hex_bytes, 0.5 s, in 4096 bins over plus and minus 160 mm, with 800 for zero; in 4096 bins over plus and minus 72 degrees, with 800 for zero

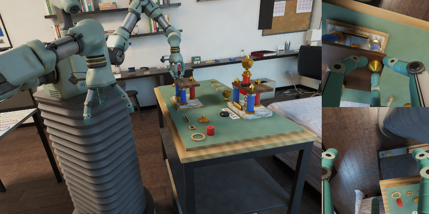R -205 230 592, 0 100 0, 54 0 84, 142, tips 0 -82 147, 71 41 147, -71 41 147. L 77 279 1216, 0 100 1, -78 0 63, 33, tips 0 25 147, 21 -13 146, -21 -12 146. Base. Camera 463, -4 37 93, 99 10 0

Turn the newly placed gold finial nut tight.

8048007FE8008008000008008008008008008008008008008028038648098097F6C3E800800800800800800800800800800800800
